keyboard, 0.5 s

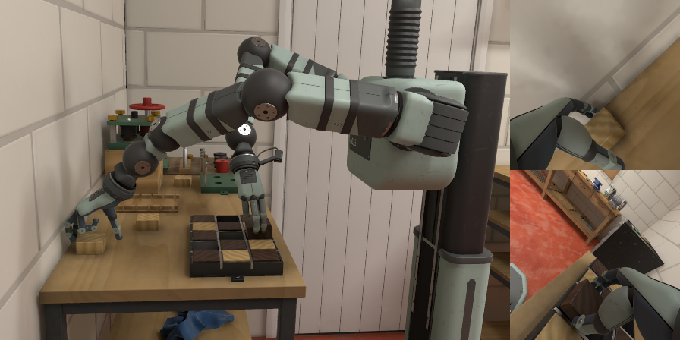R 17 347 1032, 11 99 1, 12 -1 -99, 47, tips 13 8 105, 20 68 105, 5 68 105, -9 36 47. L -319 370 991, -3 99 17, 99 1 12, 78, tips 12 6 104, 20 -84 106, 5 -84 105, -9 -34 55. Base. Camera 404, 1 22 98, 100 -3 0

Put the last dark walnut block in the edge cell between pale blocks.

R> d1 f12 w1 k1 j6 x15 L> a1 f8 x1
